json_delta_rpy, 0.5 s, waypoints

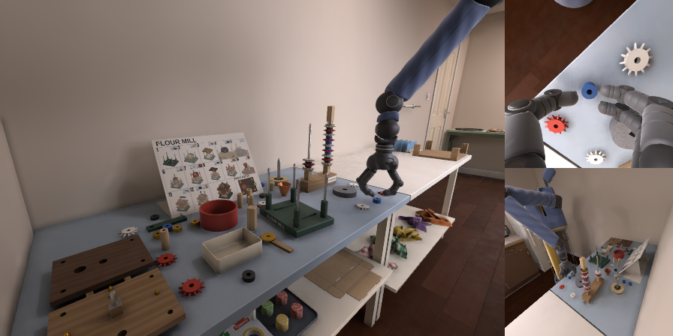R -58 -735 32, 1 0 -100, 95 -31 0, 33, tips 0 -28 158, 15 27 160, -15 27 160. Base. Camera 608 9 376, -19 -95 -25, -98 20 -1

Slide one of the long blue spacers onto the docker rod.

{"arm": {"position": {"x": -0.1, "y": -0.1, "z": -29.3}, "rotation": {"roll": 0.0, "pitch": 0.1, "yaw": 0.0}, "grip": 0.20, "thumb": {"thumb_x": 0.0, "thumb_y": 0.3, "thumb_z": 0.0}, "index": {"index_x": 0.0, "index_y": -0.3, "index_z": 0.1}, "middle": {"middle_x": 0.0, "middle_y": -0.3, "middle_z": 0.1}}}
